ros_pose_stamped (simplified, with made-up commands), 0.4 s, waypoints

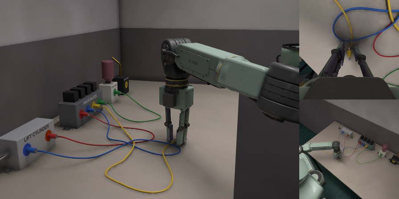R 564 89 24, -1 1 -100, 95 -32 -1, 26. Base. Camera 408 936 380, 26 -93 -28, -96 -27 0
pose: {position: {x: 0.5641, y: 0.0893, z: 0.0238}, orientation: {x: -0.813, y: -0.582, z: 0.001, w: 0.004}}
gripper: {position: 0.0258}
base: {forward: 0.0000, left: 0.0000, turn_left: 0.000}

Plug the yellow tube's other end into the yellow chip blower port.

pose: {position: {x: 0.5643, y: 0.0897, z: 0.0196}, orientation: {x: -0.813, y: -0.582, z: 0.001, w: 0.003}}
